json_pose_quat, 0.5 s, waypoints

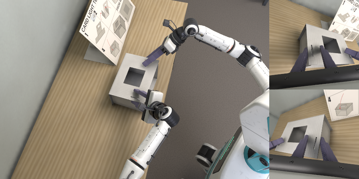R 626 -198 165, 44 62 -65, 28 -78 -56, 42. L 562 -20 166, 74 -19 -65, 28 -79 55, 42. Base. Camera 277 310 1223, 27 -31 -91, -81 -59 -4
{"right": {"position": [0.626, -0.198, 0.165], "rotation": [0.326, -0.907, -0.058, -0.262], "gripper": 0.042}, "left": {"position": [0.562, -0.020, 0.166], "rotation": [0.210, 0.873, 0.249, 0.362], "gripper": 0.042}, "base": [0.000, 0.000, 0.000]}

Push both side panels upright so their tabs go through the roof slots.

{"right": {"position": [0.626, -0.195, 0.152], "rotation": [0.338, -0.903, -0.058, -0.257], "gripper": 0.041}, "left": {"position": [0.562, -0.022, 0.153], "rotation": [0.221, 0.872, 0.249, 0.359], "gripper": 0.041}}
